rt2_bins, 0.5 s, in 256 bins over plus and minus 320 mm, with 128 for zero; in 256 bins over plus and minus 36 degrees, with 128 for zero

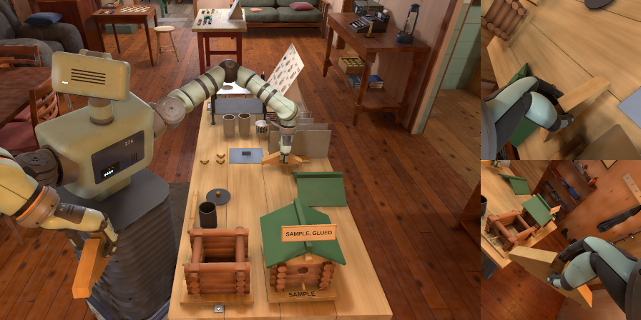R 529 -290 381, 0 0 -100, 71 70 0, 20, tips 13 22 104, 18 54 105, 3 54 105. L 407 549 65, -26 29 -92, -59 71 39, 20, tips 12 -22 104, 19 -55 105, 3 -56 105. Base. Camera 960 -430 836, -51 64 -58, 79 62 0

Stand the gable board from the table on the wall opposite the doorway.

0 128 128 128 128 128 128 240 128 128 128 128 128 128 128 128 128 144 84 154 129 128 196 238 128 128 128 128 128 128 128 128 128 128 128 128
